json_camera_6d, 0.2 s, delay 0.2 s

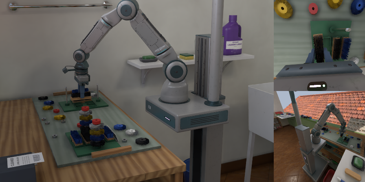R -305 20 1825, -6 93 35, -44 -34 83, 29. Base. Camera 1465, -2 -97 -26
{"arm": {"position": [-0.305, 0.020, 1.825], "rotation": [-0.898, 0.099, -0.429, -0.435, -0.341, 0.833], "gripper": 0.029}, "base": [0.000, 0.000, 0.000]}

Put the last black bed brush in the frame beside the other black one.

{"arm": {"position": [-0.305, 0.028, 1.874], "rotation": [-0.926, 0.083, -0.369, -0.373, -0.361, 0.855], "gripper": 0.000}, "base": [0.000, 0.000, 0.000]}
